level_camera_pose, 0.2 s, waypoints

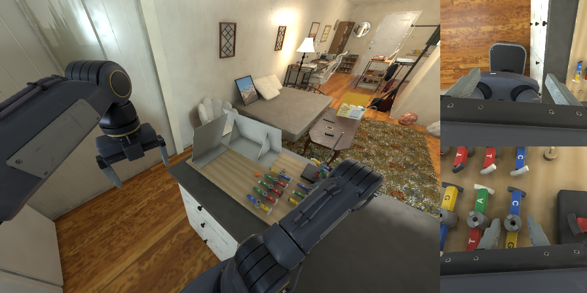R 480 659 462, -54 77 34, 53 0 85, 44. L -203 294 265, 0 100 0, 80 0 60, 110. Base. Camera 701, 0 62 78, 100 0 0
R620665365446577534553500585044 L449574316500600500580500560110 B500500500

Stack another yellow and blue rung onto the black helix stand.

R620665365446577534554500584001
